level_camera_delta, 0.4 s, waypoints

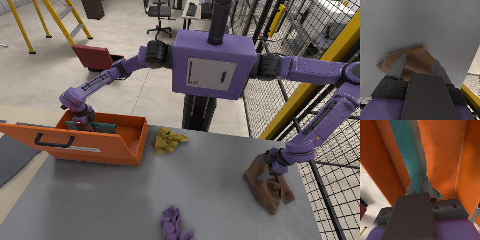R -426 714 500, 0 100 0, -9 0 -100, 19. L 395 704 289, -26 97 4, 14 0 99, 70. Base. Camera 1657, 4 78 62, 100 -4 0

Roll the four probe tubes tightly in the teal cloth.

R500530480501500501491 L500500501500500501500 B500500499
